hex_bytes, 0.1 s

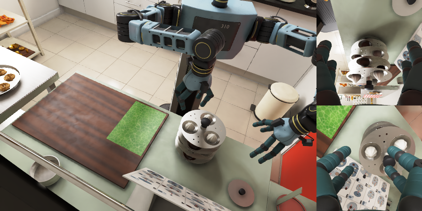R 159 511 465, 0 100 -1, 96 0 27, 55, tips 19 -36 131, 19 35 131, -19 35 131, -19 -35 131. L 404 586 363, -35 92 14, -37 0 -93, 112, tips 19 66 131, 19 -66 131, -19 -66 131, -19 66 131. Base. Camera 776, 7 76 65, 100 -9 0

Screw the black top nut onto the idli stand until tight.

80C7FA7F9800800800824800800800800800800800800800800800800800800800800800800000800800800800800800800800800800800800800800800
